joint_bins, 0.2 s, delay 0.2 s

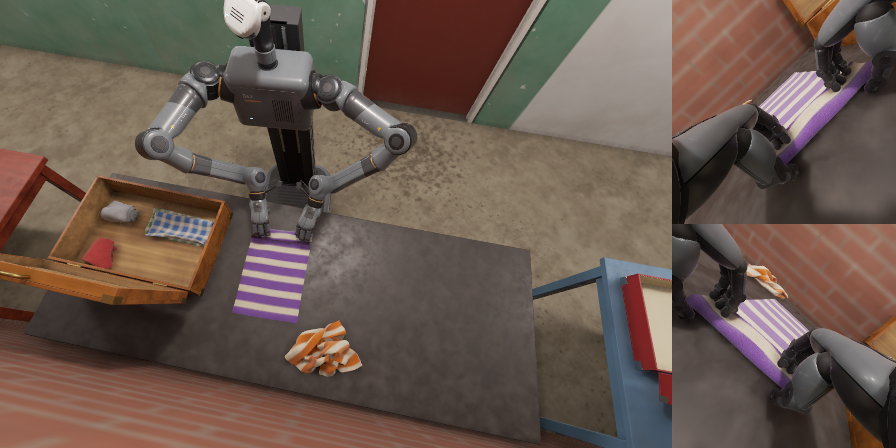R joints 85 41 -127 123 2 -71 134, 458 -11 782, 24 5 -97, 96 15 24, 33, tips 16 23 123, 26 72 125, 6 72 124, -15 73 121. L joints 65 74 -117 126 -23 -48 118, 461 144 782, 23 -6 -97, -93 27 -24, 33, tips 16 -23 124, 26 -72 125, 6 -73 124, -15 -72 121. Torso joints 616. Base. Camera 930 286 1999, -39 -1 -92, -9 100 3

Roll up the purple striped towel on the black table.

119 128 133 125 119 121 125 56 128 130 128 128 126 128 128 126 128 128 126 128 123 127 130 124 115 126 136 57 128 127 128 128 130 128 128 130 128 128 130 128 128 128 128 128
